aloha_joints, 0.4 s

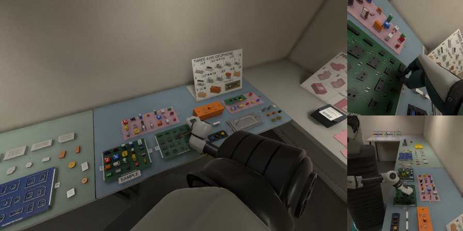R joints -29 32 112 -8 -54 46, 309 -424 42, -1 -18 -98, 92 -38 6, 0, tips 15 38 124, 16 54 126, 6 45 63, -10 43 56, -22 41 51. Torso joints 445. Base. Head -41 52. Camera 46 -54 737, 47 -41 -78, -66 -75 0
[-0.498, 0.556, 1.948, -0.141, -0.947, 0.796, 0.00, 0.015, 0.038, 0.124, 0.016, 0.054, 0.126, 0.006, 0.045, 0.063, -0.010, 0.043, 0.056, -0.022, 0.041, 0.051, 0.445, 0.000, 0.000, 0.000, -0.720, 0.900]

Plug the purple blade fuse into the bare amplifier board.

[-0.526, 0.531, 1.921, -0.240, -0.863, 0.859, 0.00, 0.020, 0.065, 0.112, 0.022, 0.027, 0.112, 0.006, 0.045, 0.064, -0.010, 0.042, 0.057, -0.022, 0.041, 0.052, 0.445, 0.000, 0.000, 0.000, -0.720, 0.900]
